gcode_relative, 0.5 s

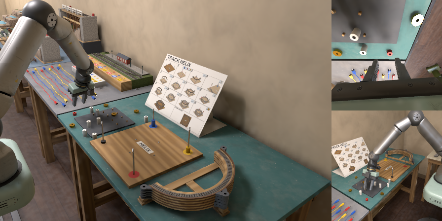R 464 392 84, -6 42 -91, -99 -14 0, 39. Base. Camera 37 -886 691, 53 72 -45, 81 -59 3

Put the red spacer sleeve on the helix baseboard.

G91 G1 X-13.0 Y31.5 Z-20.2 A-0.2 B0.1 C1.8 S38.8
